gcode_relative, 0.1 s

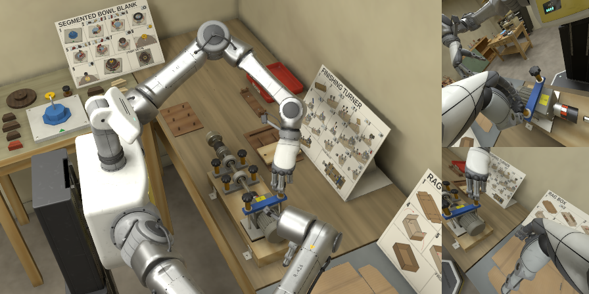R 477 -265 248, -22 12 -97, 89 43 -15, 104, tips 9 -10 133, 25 112 135, 6 113 135, -11 113 131. L 519 15 213, -1 2 -100, 50 87 1, 23, tips 15 -30 134, 26 -69 135, 7 -69 134, -11 -46 60. Base. Camera 127 -1173 1492, 14 73 -66, 96 -26 -9

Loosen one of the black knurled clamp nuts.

T2 G91 G1 X-0.5 Y0.9 Z1.2 A-0.1 B0.2 C6.1 S8.1
